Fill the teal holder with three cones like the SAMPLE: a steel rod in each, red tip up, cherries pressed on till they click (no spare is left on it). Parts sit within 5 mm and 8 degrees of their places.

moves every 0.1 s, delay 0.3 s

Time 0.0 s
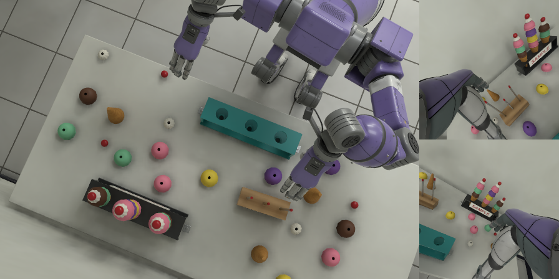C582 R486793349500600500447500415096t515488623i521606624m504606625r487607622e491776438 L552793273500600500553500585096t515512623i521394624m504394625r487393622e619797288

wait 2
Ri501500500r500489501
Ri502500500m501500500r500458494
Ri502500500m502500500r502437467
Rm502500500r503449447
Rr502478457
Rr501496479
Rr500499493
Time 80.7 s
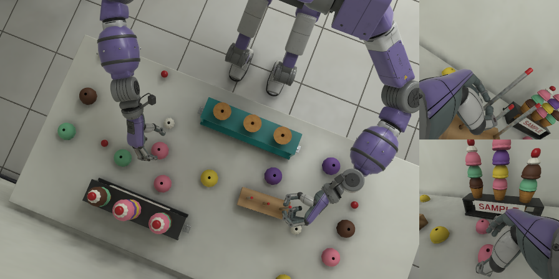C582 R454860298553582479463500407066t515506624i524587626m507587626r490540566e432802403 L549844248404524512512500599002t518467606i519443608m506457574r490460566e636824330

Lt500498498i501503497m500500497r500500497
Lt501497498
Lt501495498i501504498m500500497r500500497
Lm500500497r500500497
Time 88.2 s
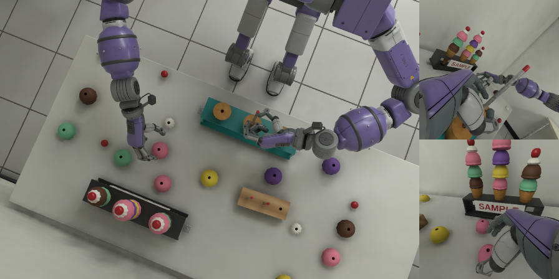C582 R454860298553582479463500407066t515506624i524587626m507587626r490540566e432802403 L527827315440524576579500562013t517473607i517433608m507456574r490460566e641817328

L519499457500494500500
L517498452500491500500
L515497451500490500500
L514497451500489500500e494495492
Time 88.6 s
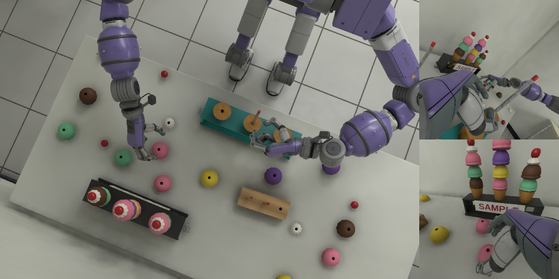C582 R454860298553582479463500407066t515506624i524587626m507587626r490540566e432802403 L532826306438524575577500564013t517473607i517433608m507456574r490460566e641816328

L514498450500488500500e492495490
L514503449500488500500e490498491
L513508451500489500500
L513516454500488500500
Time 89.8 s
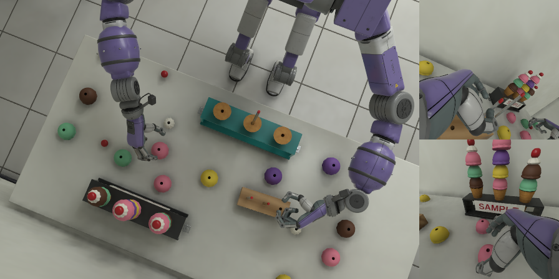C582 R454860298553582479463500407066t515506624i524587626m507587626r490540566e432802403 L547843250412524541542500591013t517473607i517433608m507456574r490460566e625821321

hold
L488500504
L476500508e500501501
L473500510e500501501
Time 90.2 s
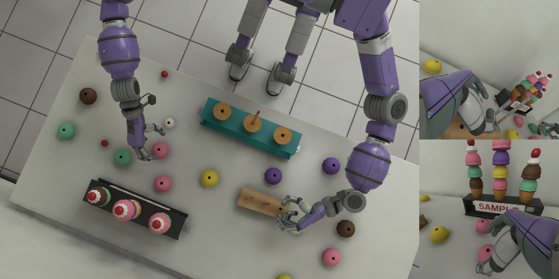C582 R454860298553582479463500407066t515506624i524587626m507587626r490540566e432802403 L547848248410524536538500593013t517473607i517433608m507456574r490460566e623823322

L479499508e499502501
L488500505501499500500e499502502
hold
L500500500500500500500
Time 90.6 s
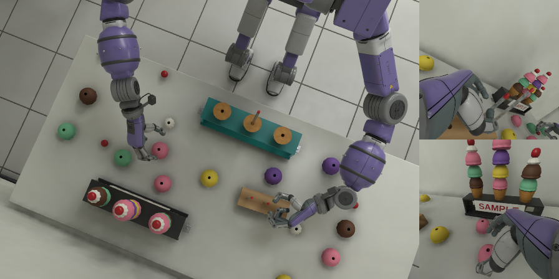C582 R454860298553582479463500407066t515506624i524587626m507587626r490540566e432802403 L540848251410524537538501593013t517473607i517433608m507456574r490460566e623824322

Lt500497500i500503500
Lt500495500i500505500
hold
Li500505500
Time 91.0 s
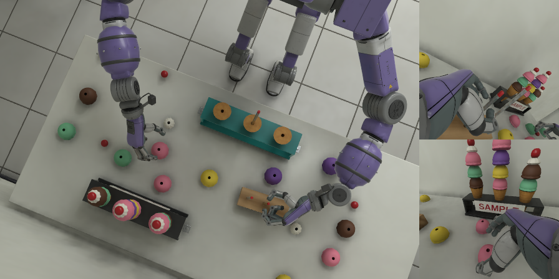C582 R454860298553582479463500407066t515506624i524587626m507587626r490540566e432802403 L537848252410524536537500593013t517473607i517433608m507456574r490460566e622824322

Li500505500
Lt500499500i500505500
Lt501498500i501505500
Lt501497500i501505500
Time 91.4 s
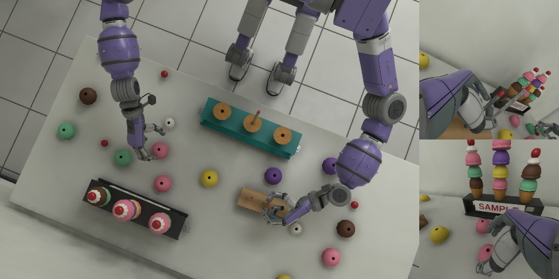C582 R454860298553582479463500407066t515506624i524587626m507587626r490540566e432802403 L537848252410524536537500593006t517468607i518438608m507456574r490460566e622824322

Lt500496500i501505500
Li501505500
Lt500500499i500501499
Lt500497497i500503497m500500498r500499498
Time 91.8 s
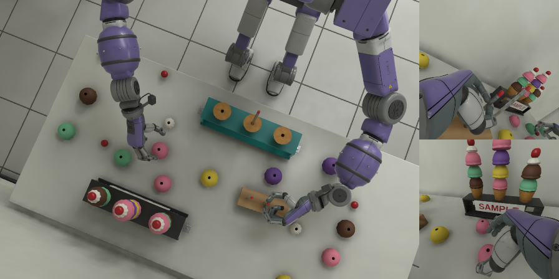C582 R454860298553582479463500407066t515506624i524587626m507587626r490540566e432802403 L537848252410524536537500593001t518466607i519444608m507456574r490460566e622824322

Lm500500497r500500497
Lt501495498i501505498m500500497r500500497
Lm500500497r500500497
Lm500500497r500500497
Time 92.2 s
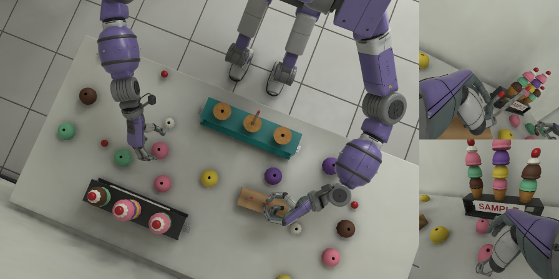C582 R454860298553582479463500407066t515506624i524587626m507587626r490540566e432802403 L537848252410524536537500593000t518466607i519446608m507456573r490460565e622824322

Lm500500497
L500498500m500500497r500499497
L500485500
L500469500m500500497r500499498
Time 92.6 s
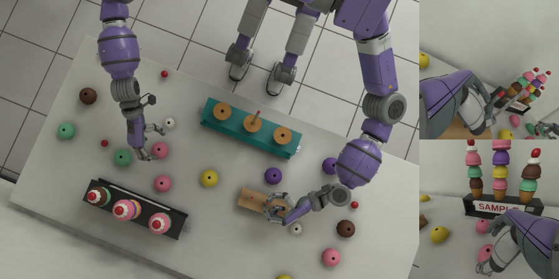C582 R454860298553582479463500407066t515506624i524587626m507587626r490540566e432802403 L537848252410524536537500593000t518465606i519447608m507456569r490460561e622824322

L500458501
L498455504500502500500m500499498r500499498
L493458514500508500500
L487461525500513500500
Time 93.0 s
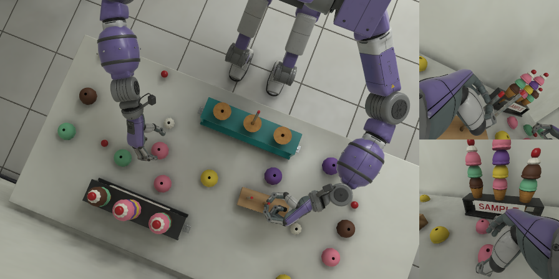C582 R454860298553582479463500407066t515506624i524587626m507587626r490540566e432802403 L537842252410524536537500593000t518465606i519447608m507456566r490459558e625822322

L482467534500517500500e502485492
L480474539500519500500
L479481541500520500500
L478484543500520500500
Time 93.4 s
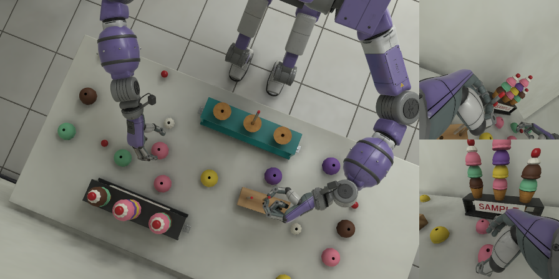C582 R454860298553582479463500407066t515506624i524587626m507587626r490540566e432802403 L534824258414524545546500589000t518465606i519447608m507455564r490458556e629815319

L477487544500519500500
L476489546500520500500
L476492546500520500500e483499493
L476493546501520500500e481499492
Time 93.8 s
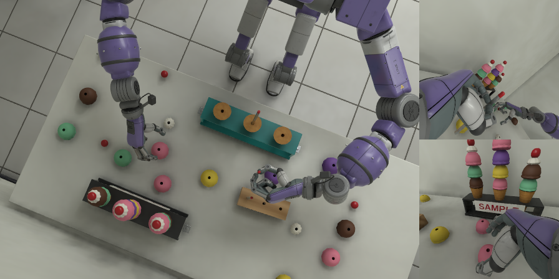C582 R454860298553582479463500407066t515506624i524587626m507587626r490540566e432802403 L526815276429525566568500573000t518465606i519447608m507455564r490458556e627812316

L476495547500519500500e478501493
L476497546500519500500e475504494
L476497547500520501500e472504494
L476498545500519500500
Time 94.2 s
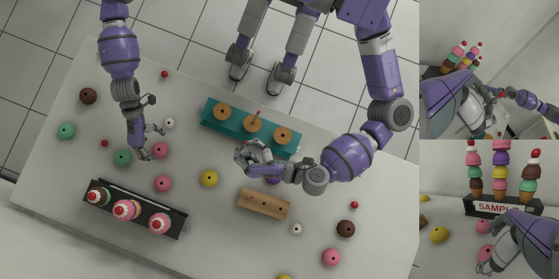C582 R454860298553582479463500407066t515506624i524587626m507587626r490540566e432802403 L517811296451524584586500551000t518465606i519447608m507455564r490458556e620812313

L480498539500516500500
L484499531500512500500
L492500517500506500500
L497500506500502500500
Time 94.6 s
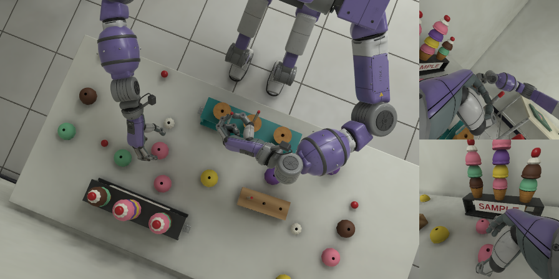C582 R454860298553582479463500407066t515506624i524587626m507587626r490540566e432802403 L508810316476524594597500525000t518465606i519447608m507455564r490458556e609813311

hold
L500500499
L500501499
L500505499
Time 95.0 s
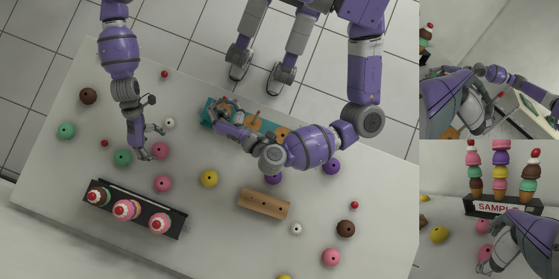C582 R454860298553582479463500407066t515506624i524587626m507587626r490540566e432802403 L505810325486524596599500514000t518465606i519447608m507455564r490458556e603814311

L501511499
L501513498
L501512498
L501506499
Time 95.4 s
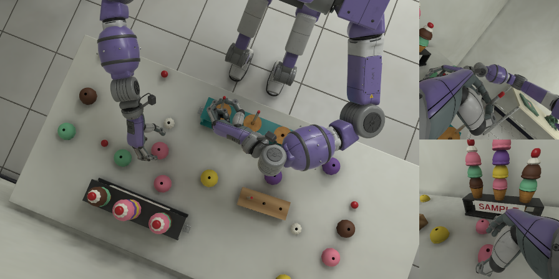C582 R454860298553582479463500407066t515506624i524587626m507587626r490540566e432802403 L505811325486524596599500514000t518465606i519447608m507455564r490458556e602814311

hold
hold
L500500500
hold
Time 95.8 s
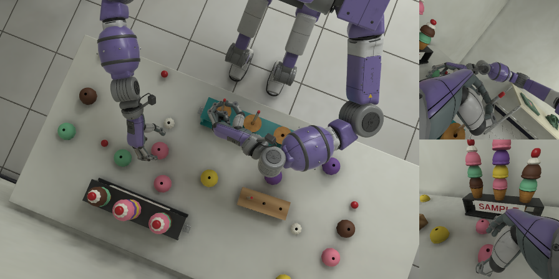C582 R454860298553582479463500407066t515506624i524587626m507587626r490540566e432802403 L505816324486524596599500514000t518465606i519447608m507455564r490458556e602816312

L501501499
hold
L501502500
hold
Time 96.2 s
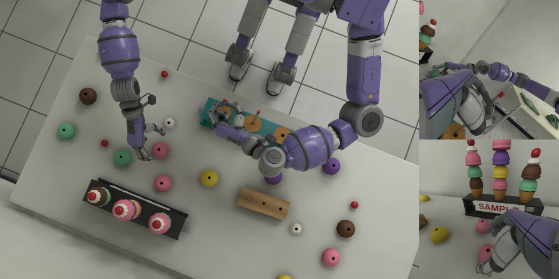C582 R454860298553582479463500407066t515506624i524587626m507587626r490540566e432802403 L505816324486524596599500514000t518465606i519447608m507455564r490458556e603816312

L500502501
L499502500
L499503500
L500504500
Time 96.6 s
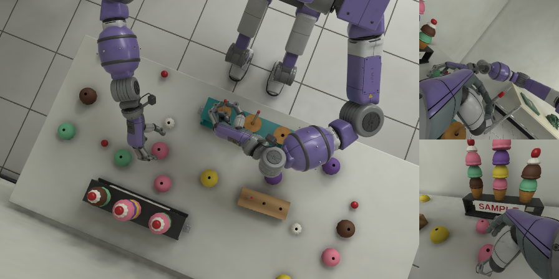C582 R454860298553582479463500407066t515506624i524587626m507587626r490540566e432802403 L506816324486524596599500514000t518465606i519447608m507455564r490458556e603817312

hold
hold
hold
L500496500
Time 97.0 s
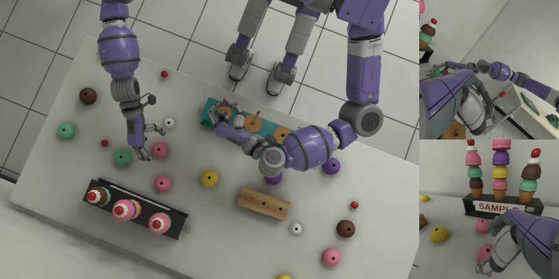C582 R454860298553582479463500407066t515506624i524587626m507587626r490540566e432802403 L505817324486524596599500514000t518465606i519447608m507455564r490458556e603817312

L500490500
L499483500e501490495
L499480500
L500485500
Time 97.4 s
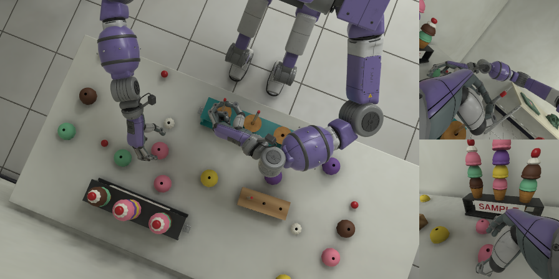C582 R454860298553582479463500407066t515506624i524587626m507587626r490540566e432802403 L506817324486524596599500514000t518465606i519447608m507455564r490458556e603817312

hold
hold
hold
L500503501
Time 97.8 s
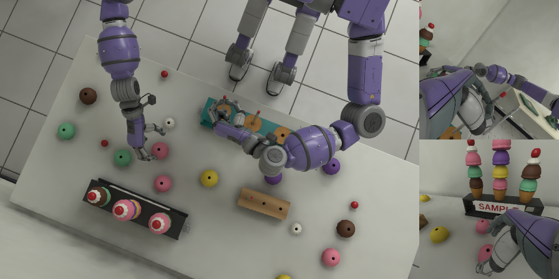C582 R454860298553582479463500407066t515506624i524587626m507587626r490540566e432802403 L505810324486524596599500514000t518465606i519447608m507455564r490458556e603814310

L499507502
L499511504
L499513504
L500511504i501505497
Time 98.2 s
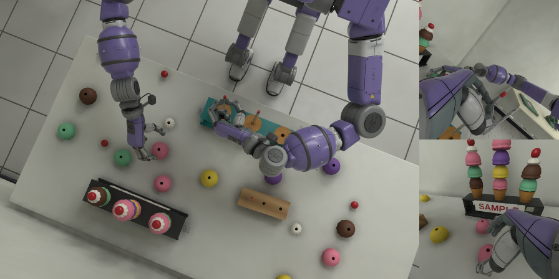C582 R454860298553582479463500407066t515506624i524587626m507587626r490540566e432802403 L505810324486524596599500514000t518465606i519447608m507455564r490458556e603814311

L500508503
L500505502
hold
hold
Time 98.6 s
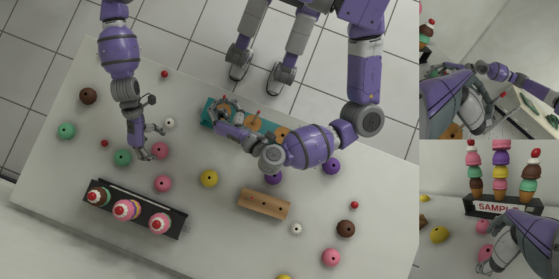C582 R454860298553582479463500407066t515506624i524587626m507587626r490540566e432802403 L505815326486524596599500514000t518465606i520447608m507455564r490458556e603816312

hold
L501500501
L502500501
L502500502
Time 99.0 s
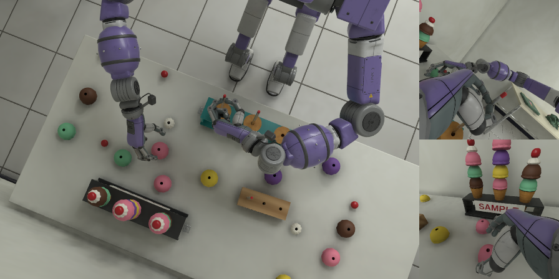C582 R454860298553582479463500407066t515506624i524587626m507587626r490540566e432802403 L505816326486524596599500514000t518465606i520447608m507455564r490458556e603817312

L502499502
hold
hold
hold
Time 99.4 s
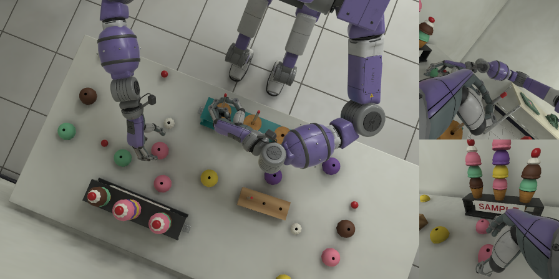C582 R454860298553582479463500407066t515506624i524587626m507587626r490540566e432802403 L506816327486524596599500514000t518465606i520447608m507455564r490458556e604817312

L501501498
L501501497
L501502498
L500502499
